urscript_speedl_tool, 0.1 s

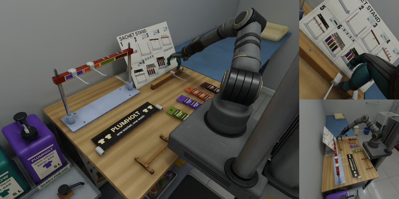R 167 550 1010, -9 99 8, -74 -12 66, 52, tips 13 7 105, 17 71 105, 3 72 105. Base. Camera 628, 3 63 78, 100 -4 0

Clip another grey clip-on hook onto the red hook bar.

speedl(in_tool([0.004, -0.007, 0.051, 0.00, 0.00, 0.00]), a=5)
rq_move(96)
set_thumb([0.000, 0.025, 0.000])
set_index([0.000, -0.026, 0.000])
set_middle([0.000, -0.026, 0.000])
set_base([0.000, 0.000, 0.00])
